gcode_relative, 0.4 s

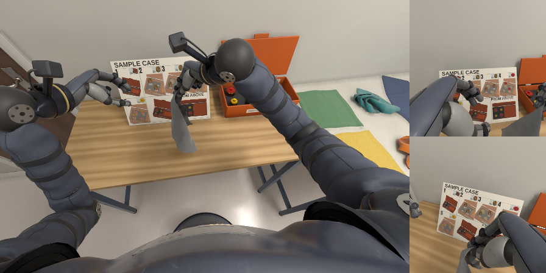R 486 16 1192, 0 53 -85, 100 0 0, 0, tips 15 43 124, 25 48 125, 6 48 125, -10 43 56, -22 42 51. L 479 164 1209, 21 -63 -75, -98 -13 -16, 36, tips 15 -21 125, 24 -73 125, 6 -73 125, -10 -40 66, -22 -39 59. Base. Head -8 58. Camera 118 -9 1526, 52 -7 -85, -14 -99 0

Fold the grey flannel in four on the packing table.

T2 G91 G1 X0.0 Y0.0 Z0.0 A0.0 B0.0 C0.0 S36.4
